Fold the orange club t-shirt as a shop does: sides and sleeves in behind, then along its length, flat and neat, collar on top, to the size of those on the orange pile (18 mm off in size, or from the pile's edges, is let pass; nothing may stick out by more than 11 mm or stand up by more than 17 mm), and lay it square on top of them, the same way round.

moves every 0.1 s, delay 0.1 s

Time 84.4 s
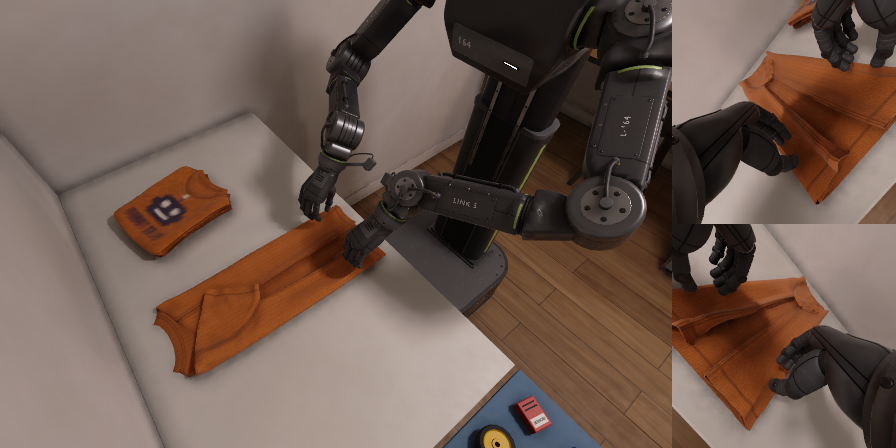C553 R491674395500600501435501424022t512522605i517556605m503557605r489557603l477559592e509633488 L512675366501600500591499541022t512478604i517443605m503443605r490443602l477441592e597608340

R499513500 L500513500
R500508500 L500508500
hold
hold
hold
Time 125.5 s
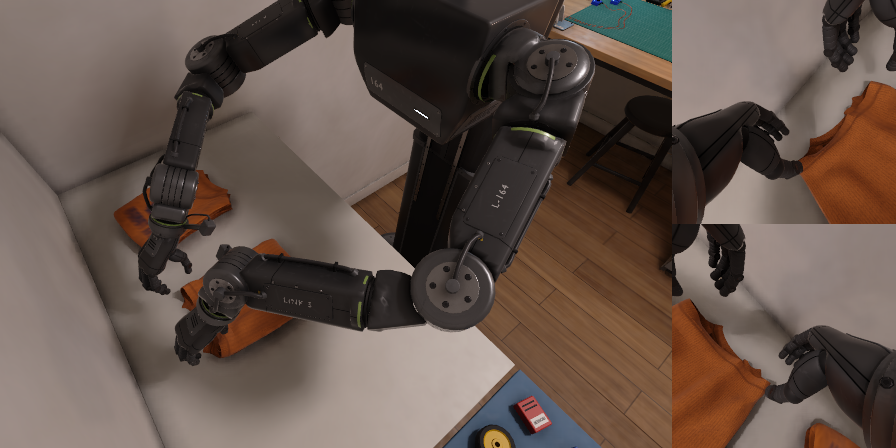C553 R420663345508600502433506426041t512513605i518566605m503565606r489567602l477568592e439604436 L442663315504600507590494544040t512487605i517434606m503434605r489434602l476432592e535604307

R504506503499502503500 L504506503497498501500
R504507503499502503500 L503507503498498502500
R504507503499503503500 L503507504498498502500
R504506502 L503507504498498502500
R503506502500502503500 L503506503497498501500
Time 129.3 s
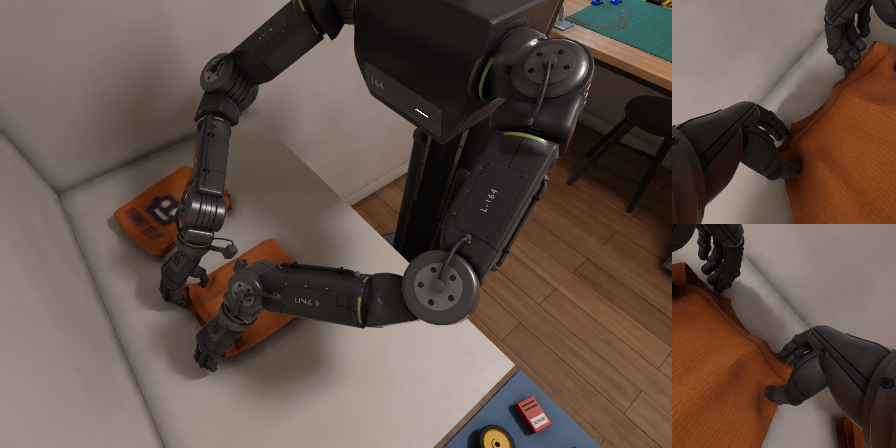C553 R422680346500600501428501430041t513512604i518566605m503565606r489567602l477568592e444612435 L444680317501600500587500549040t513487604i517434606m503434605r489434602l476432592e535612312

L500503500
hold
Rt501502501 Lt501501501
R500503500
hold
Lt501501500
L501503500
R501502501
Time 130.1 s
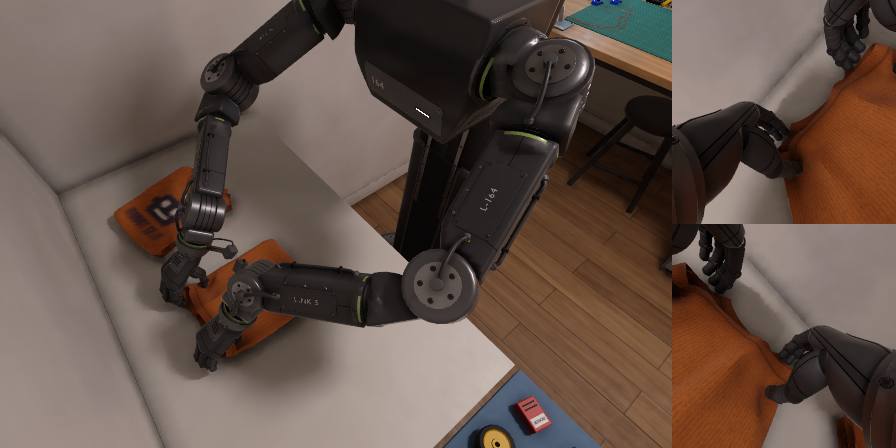C553 R422680346501600501428501430041t512512605i518566605m503565606r489567602l477568592e444613434 L444680317501600500587499549040t512487605i517434606m503434605r489434602l476432592e534612312

Lt502501500
hold
R500503501
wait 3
R500503500501500499500 L501503500501501499500
R500503500502499498500 L500503500502502497500
R500502500503498497500 L500503500502502495500t502502500
R500502500504497496500t501501500 L500503500503503495500
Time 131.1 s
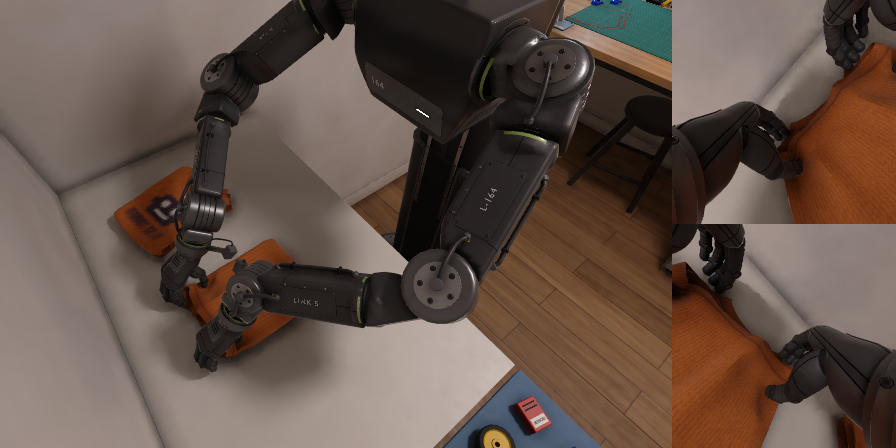C553 R422680346502600502429503430040t512513605i518566605m503565606r489567602l477568592e444612434 L444680317502600501588498548040t512487604i517434606m503434605r489434602l476432592e534612312

R500502500505497496500 L500503499503503494500
R500503500505498495500 L500502500503503494500
R500502500505498495500t501501499 L500502500503503494500
R500502500505498495500 L500501500503503494500
Rt500501499 L501502500
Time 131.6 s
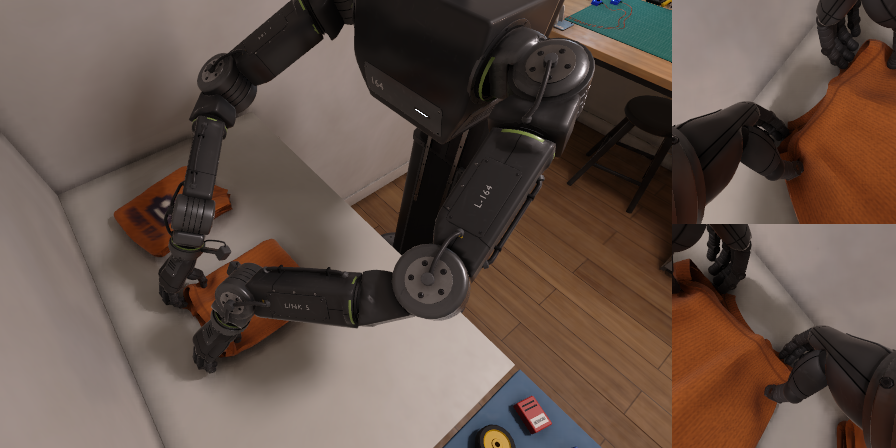C553 R422680346508599508432512428041t513513605i518566605m503565606r489567602l477568592e444611431 L444680317511599505589488544040t513488604i517434605m503434605r489434602l476432592e531610313

Li501500500
R501503501502499499500 Lt500501500
Rt499501501 L501503501501500499500t499500500
hold
hold
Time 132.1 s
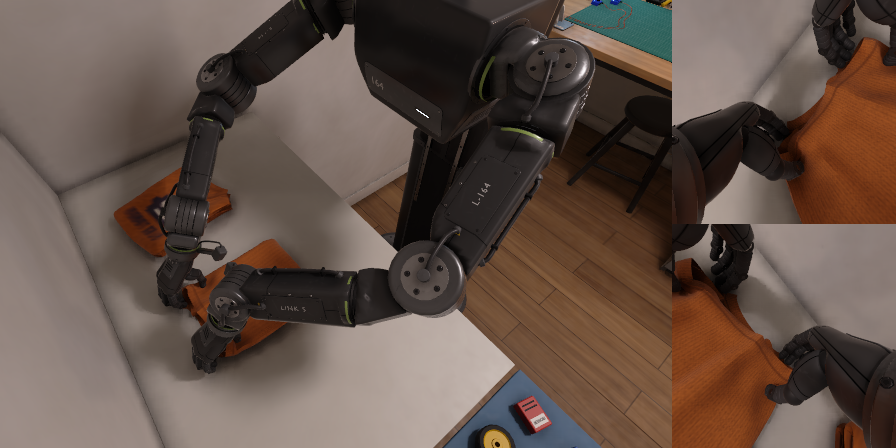C553 R422680346510599511433515427040t513513604i517566605m503565606r489567602l477568592e444610429 L444680317514599507589485543041t514488604i518434605m503434605r489434602l476432592e530610314

Rt499500500i500500501
Li501499500
Lt499500501
Ri501500500 L501502501t499499501
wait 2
Lt499500500i500498501
Lt499500499
hold
L502503500t499500499
hold
Ri501501501
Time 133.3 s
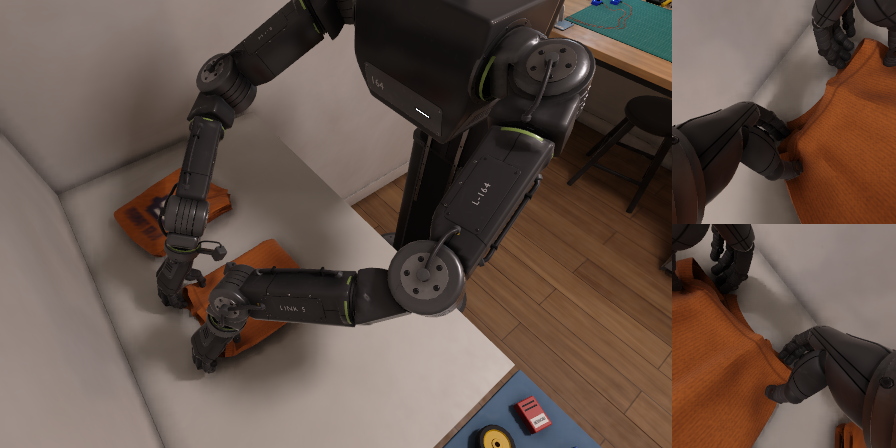C553 R422680346510599511433515427040t513513605i518565605m503565606r489567602l477568592e444610429 L444680317514599507589484543040t512487604i518435605m503434605r489434602l476432592e530610314

Rt500505500i500496500m500495500r500496500l500497500 L501503500t500495500i500504500m500505500r500504500l501504500
R502503501502500498500i500495500r500495500l500491500 L501503500500500498500i500505500r500505500l501509500
Rt500505500i500494500m500494500r500495500l500491500 L501502500501501497500m500505500l500506500
R501503501503499497500t500505500i500495500m500494500r500495500l500497500 L501502500501501496500t500496500i500505500m500505500r500505500l500504500
R501503501504499497500i500495500r500495500l500498500 L501502500501501496500t500496500i500505500m500505500r500505500l500503500
R501503501504499497500t500505500r500496500 L501503500501501496500t500496500
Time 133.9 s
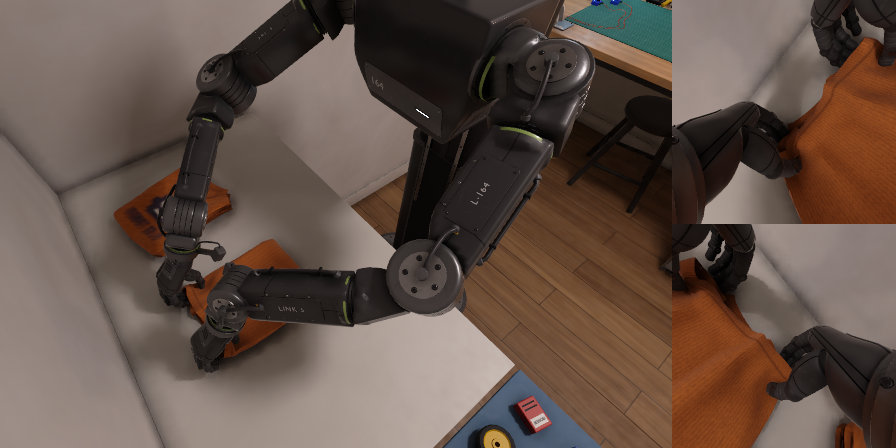C553 R422680346512598513434517427030t513517605i518560605m503559606r489561602l477560592e444610429 L444680317516598508589482542031t513484604i518440605m503440605r489439602l477439592e529610314

R501503501504499497500t500505499m500498499r500493500l500493500 L501502500501501496500t500495500
R501503501503499497500t501510498i500497500m500497499r500493500l500493500 L501502500501501496500t500495500
R501502501503499498500t501511497i500496499m500496499 L501502500501501496500t500495499i500501500m500502499r500505500l500505500
Rr500497500 Lt500491498i500504499m500504499r500507500l500506500
R501502501t500504499i500499500r500498500l501498500 Lt501489497i500505499m500504499l500506500
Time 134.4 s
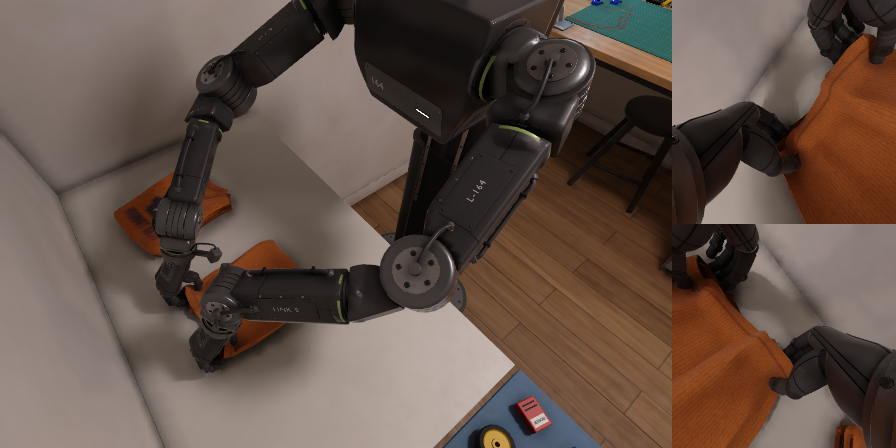C553 R422680346515597517436523427016t513525604i517553604m503554605r489552602l476553592e445609426 L444680317521597509589477541023t513480605i518444605m503444605r489444602l477443592e527609315

Rt500501500i500501501
Rt500499501 Lt500494499m500502500
R501502502m500499500r500498500l500499500 L501501500t500497500i500501500r500501500l500501500
Rt499499500 Lt500499500l500501500
Rl500499500 Li500500501r500502500l500502500
Rt499499500 Lt499500500
Lt499501501i500499501
Ri500502501 Lr500501500
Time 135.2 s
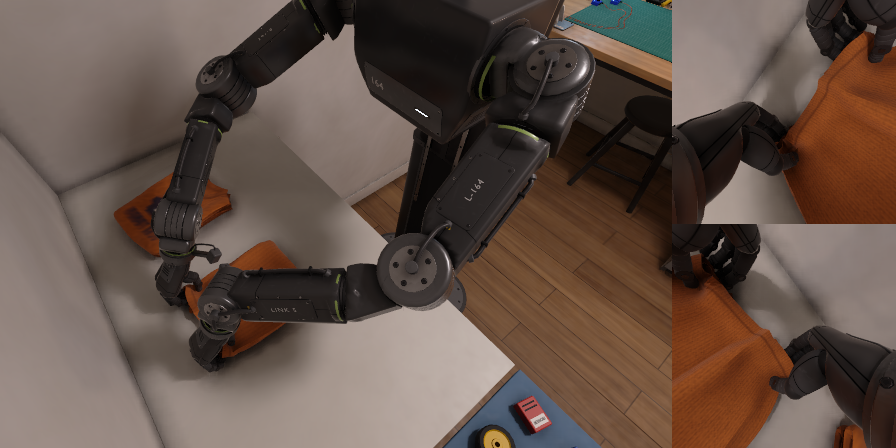C553 R422681346516597518436524427016t513524604i517552604m503553605r489548602l477550592e445609426 L444681317522597509588476540015t513476604i518449605m503448605r489452602l477451592e526609316

Rt500502500i500501500m500499500 Lt500498500i500501500m500502500l500501500
R501503501501500499500t500507499i500498500m500498500 L502502500501500499500t500492498i500503499m500503500r500501500
R501503501502500498500t501510498i500497499m500497499 L501503500t501489497i500504499m500504499r500501500
R500503501503499498500m500497499r500499500l500499500 L501503500501500498500i500504499r500501500l500501500
R500503501503499498500t500509497i500497499m500497499r500498500l500498500 L501503500501500498500r500501500
R500503501503499498500i500497500 L501502500501501497500i500503499m500503499l500501500
L500502500502501497500t500491498r500501500
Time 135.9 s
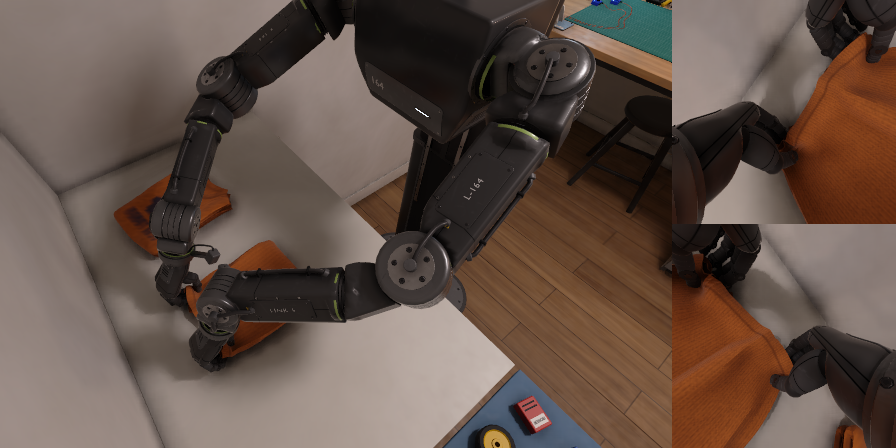C553 R422681346517596520437527427010t513528604i517550604m503551605r489548602l477549592e445609424 L444681317524596511588474540010t513473604i518452604m503450605r489454602l477452592e526609317

R500503501502499498500t500508498m500498500 L500503500
R501503501502499498500 L501503500501501498500
Rr500499500 L501502500i500503500r500501500l500501500
R501503502502500499500t500509497i500497499m500497499l500499500
Rr500498500 L501502500500500499500t500490497m501503499
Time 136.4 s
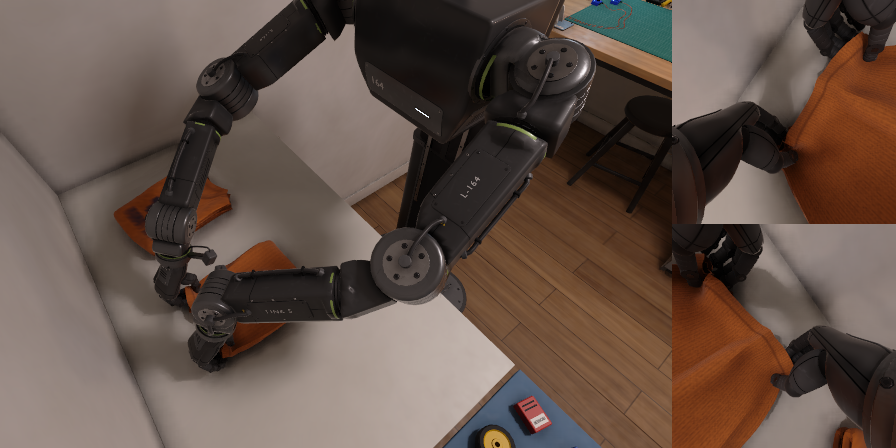C553 R422681346520595523439530427008t513528603i517549604m503549605r489547602l477548592e446609423 L444681317527595512588470538009t513473604i518452604m503451604r489455602l476453592e524608318

Lr500501500
Rt500509498 Li500503499l500501500
hold
hold
Rl500499500
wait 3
Lm500503499
Rt501515495i500494499m501496499 Lt501485495i499506498m500505499
Rt502523489i499489496m501493497 Lt502476490i499510496m500507498
Rt503526488i499487495m501492497r500499500 Lt503473488i499512495m500508497
Rt503526488r500498500l500499500 L501503500i499512495m500508497r500501500l501501500
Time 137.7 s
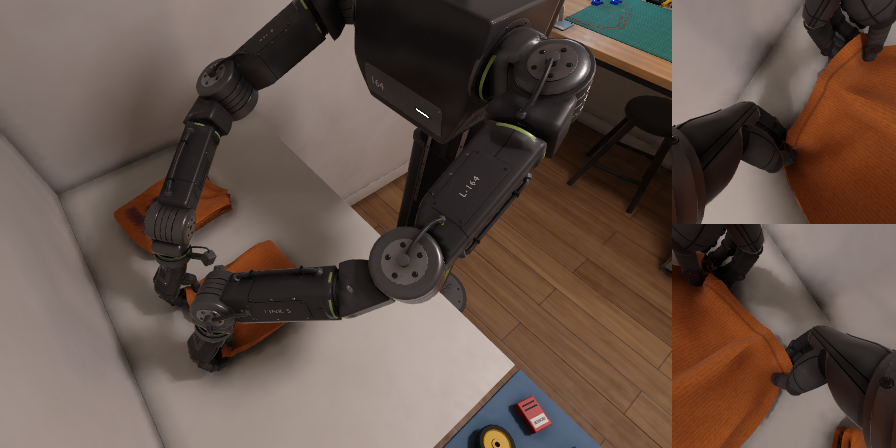C553 R422681346520595524439531427005t513531603i517548604m504548605r489545603l477546592e446608422 L444681317528595512587469538005t513471603i517454604m504453605r489456602l476455592e524608318

Lt503474488i499513495
Ri499486494m500491496 Lm500509496r500502500l500502500
Rt503525488r500498499l500499500 Lt503473487i500514494
Lr500502500
Lt503472487i500514494m501509496l500501500
hold
R500503501
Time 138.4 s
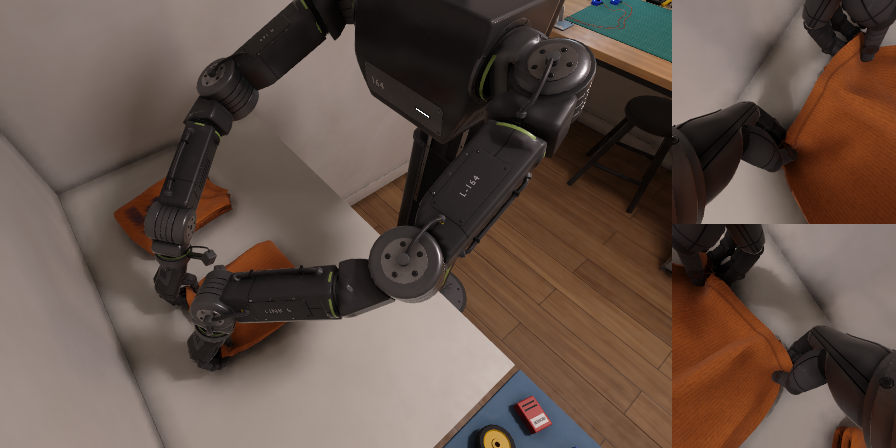C553 R422681346520595524439531427003t513532603i515548604m504548605r489543602l477545592e446608422 L444681317528595512587470538004t513471604i515454605m503453605r489459602l476457592e523608318

R500502501 L502502500i502515494
R500501501499500501500 L502500500500500501500
R501498501 L502498500m501510496r500501500l500501500
R501496502 L502495501499500502500t502471486i493512494
R501492503498500501500l500499500 L502492501
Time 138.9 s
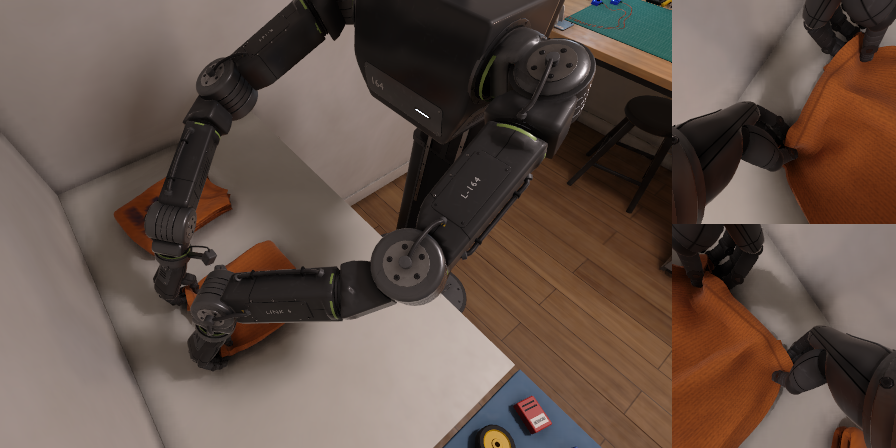C553 R422680346519595523439530427003t513532603i515548604m504548605r489543602l477545592e446608423 L444680317527595512588470538003t514470604i524456605m502454605r489459602l476458592e524608318

R501489503m500491496 L502489501499500502500i494513494r500501500l501501500
R502487502498500502500i502485494 L502487501499500502500i499516493m502511495
R502487503498501502500 L503486501499500503500i502517493
R503487503497501502500t503525487 L504486501499499503500
R504487503497501502500 L504486502499499503500r500501500l500501500
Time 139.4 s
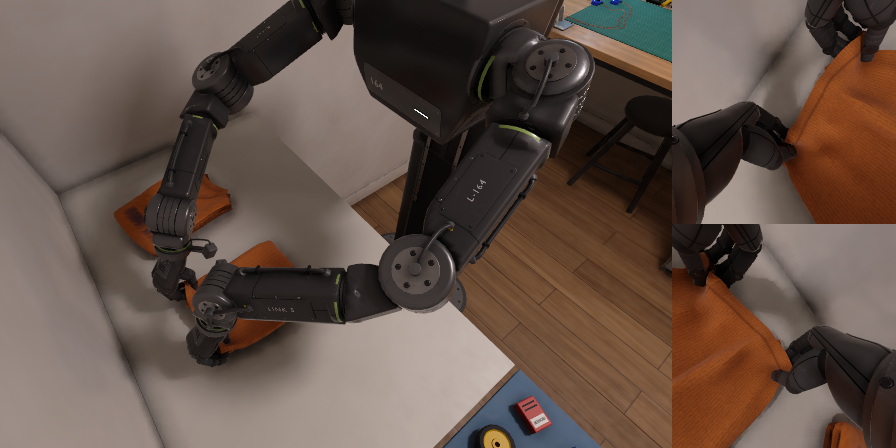C553 R422676346517596521438527427003t514532603i517548605m503547605r489542602l477544592e444607426 L444676317524596511588473538002t514468603i519454606m502454606r489461602l477459592e527607314

R504486503497501502500r500499500 L504486503499499503500
R504487503498501502500 L504487503499499503500
R504487503498501502500 L504487503t503473487
R504487503 L505487503499499502500
R504488503498500501500 L504488503499500502500
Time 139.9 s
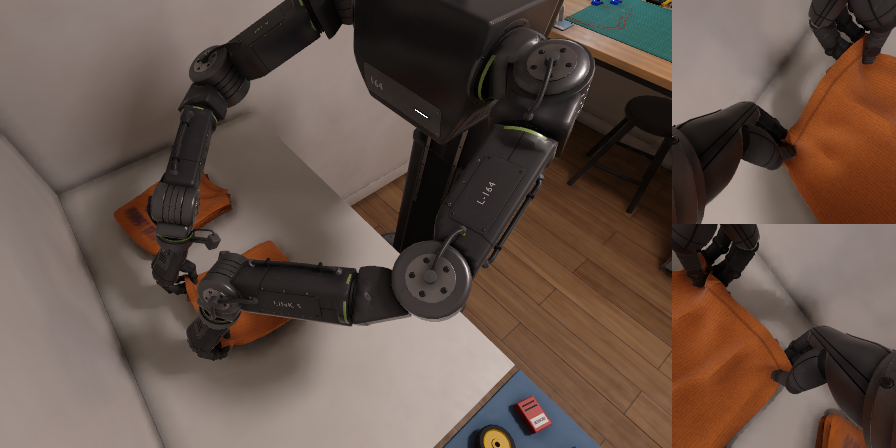C553 R424671347515597517436522427003t515532603i517548605m503547605r489541602l477544592e441606430 L445671318520597510589478540002t514468604i517453606m502454606r489461602l477460592e530606311

R504489503498500501500 L504489503499500502500i499518492
R503491503 L503491502t503473486m502512494
R503493502499500501500 L503493502499499501500
R502495502
hold
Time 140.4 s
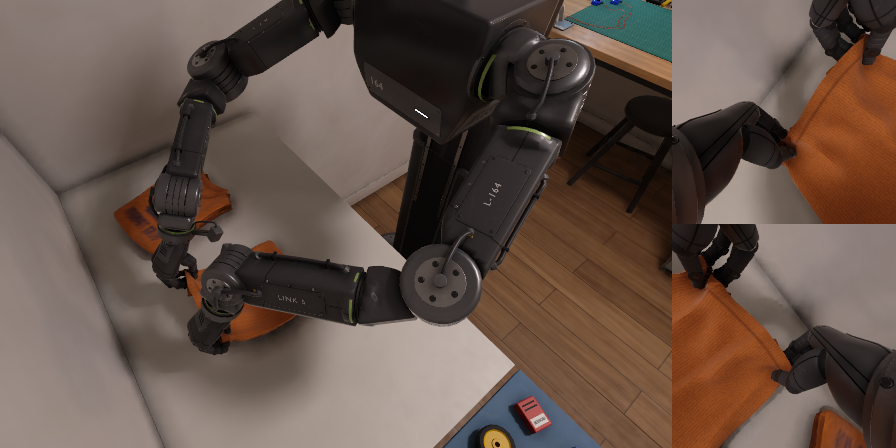C553 R425667348513598515436520426003t515533603i517548605m503547605r489541602l477544592e440605433 L446667319518598508589480541002t514468604i517453606m505454606r489461602l477460592e532605309

L501498501500500500500
hold
L501499500
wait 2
R502497502499500501500 L503497502500500501500
R503494503 L504494503499500502500
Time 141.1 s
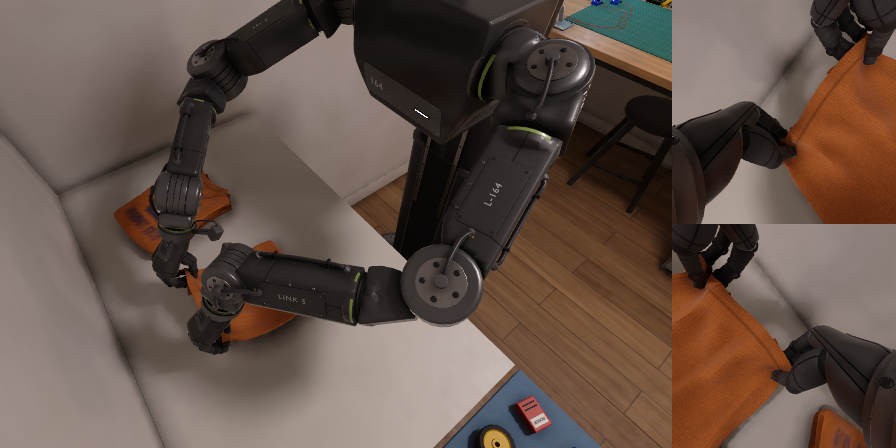C553 R425667348513598515436520426003t515533603i517548605m503547605r489541602l477544592e440605434 L446667319518598508589480541002t514468604i517453606m506454606r489461602l477460592e532605309

R506489505497501502500 L506489505498500503500
R508485506496501503500 L508485506498500505500
R511482508495501504500 L511482508497500506500e513495490
R513480510495500505500 L514480509497500507500e515495489
R515479511495500505500 L515479511497500507500e515494489
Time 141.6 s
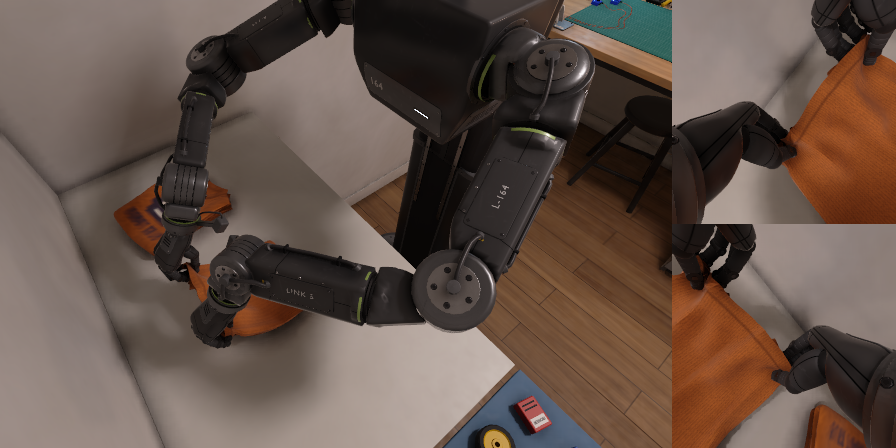C553 R427663350510599511434515426003t515533603i517548605m503547605r489541602l477544592e439604438 L448663321513599506590486541002t514468604i517453606m506453607r489461602l477460592e536604306

R516479512494500505500e495494518 L516479511497499507500
R516480513494500505500 L516479512497499507500
R516480513494501505500 L517480513497500506500
R517481513494500505500 L517481513497500507500
R518481513494500505500 L518482513497500507500
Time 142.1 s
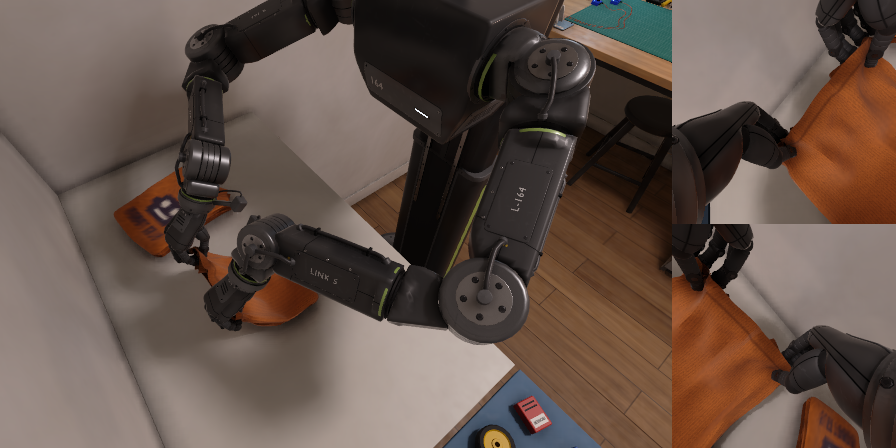C553 R432655354502600503433504425003t515533603i517549605m503547605r489541602l477544592e437602446 L454655325503600502590497542002t514468604i517453606m506453607r489461602l477460592e543602302

R518482514494500505500 L519482514497500507500
R519483514494500505500 L519483514496500507500
R519484515494500505500 L519484514496500507500
R520485515494500505500 L520485514496500507500
R519485516494500505500 L520485515497500507500
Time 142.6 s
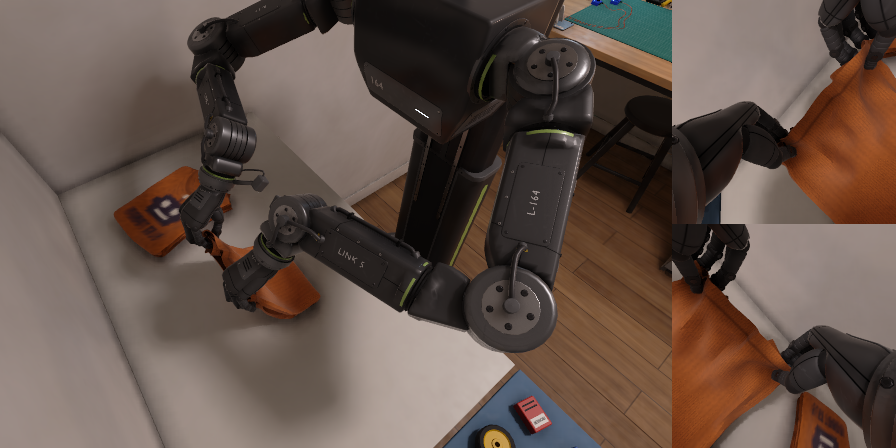C553 R439648359495600494434492426003t515533603i517549605m503547605r489541602l477544592e437602452 L461648330493600497590508542001t514467604i517453606m506453607r489461602l477460592e549602299

R520486515494500505500i499484493e500499512 L520485515497500507500
R520486516495500505500m500491496 L520486515497500507500e510500497
R520487515495500505500 L520487515497500506500e509500497
R519488514495500504500 L519488514497500506500e508500498
R517490513496500504500l500499500 L518490513498500505500e506497498
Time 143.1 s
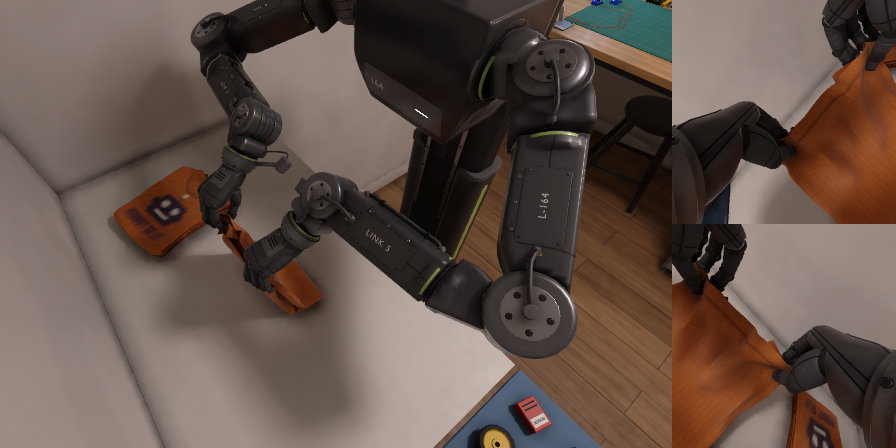C553 R447642365488598486435482427002t514533603i515549605m502547605r489541602l477544592e437602458 L468642335483598492589519542001t514467604i517453606m506453607r489461602l477460592e554603298

R514492511497500503500 L514492511498500504500e501490496
R511494509498500502500 L511494508e496482494
Le495483495
L504498503
L502499501500500500500
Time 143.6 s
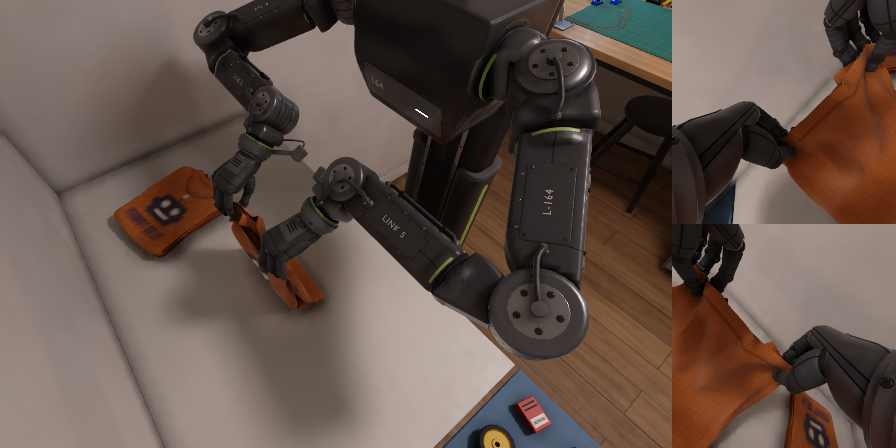C553 R452639368484597482435476428002t513533603i515549605m502547605r489541602l477543592e438603461 L473639339478597490588525541001t514467604i517453606m506453607r489461602l477460592e554599296

hold
hold
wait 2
R501496501 L501496501
R501489501e500491499 L501489501e499490500
R501480501e500483499 L501480501e499481500
